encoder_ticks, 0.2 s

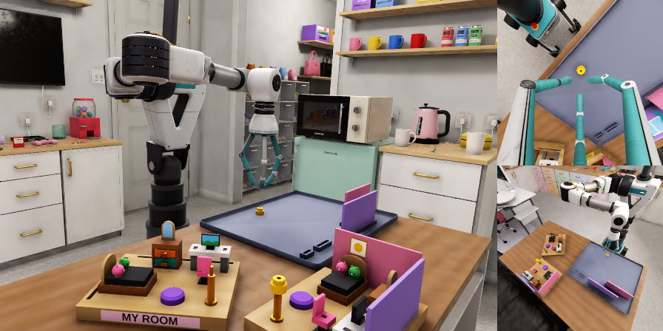R joints 103 28 -96 129 93 -85 85, 443 6 107, 0 -1 -100, 97 26 0, 38, tips 0 -25 199, 22 13 199, -22 13 199. Torso joints 267. Base. Camera 1124 -841 374, -64 74 -20, 75 66 3
3220,2369,959,3513,3106,1083,3017,38,0,-25,199,22,13,199,-22,13,199,267,0,0,2048

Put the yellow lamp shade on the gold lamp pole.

3177,2354,924,3513,3042,1109,3032,38,0,-26,199,22,12,199,-22,12,199,267,0,0,2048
